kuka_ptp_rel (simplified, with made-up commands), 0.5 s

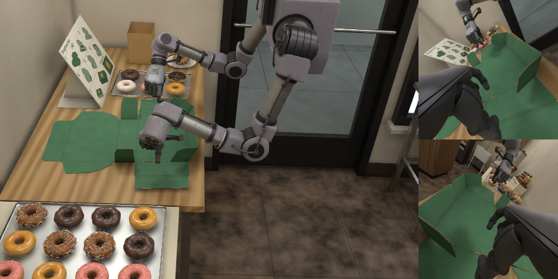R joints 17 10 96 53 -101 -68, 481 -203 935, 1 10 -100, 13 99 10, 35, tips 16 12 113, 24 81 115, 5 43 75, -11 40 66, -27 38 59. L joints 11 8 104 50 -99 -62, 462 185 935, 2 -10 -99, -22 97 -10, 35, tips 16 -12 113, 24 -81 114, 5 -44 75, -11 -40 66, -27 -38 60. Torso joints 559. Base. Camera 343 1507 1922, -4 -82 -57, -100 1 5

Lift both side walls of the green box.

R: PTP_REL {A1 0.95, A2 8.49, A3 -6.25, A4 7.77, A5 2.97, A6 -4.47}
R: GRIP(34.2)
L: PTP_REL {A1 -0.83, A2 10.49, A3 -3.84, A4 9.98, A5 4.51, A6 -2.56}
L: GRIP(35.0)
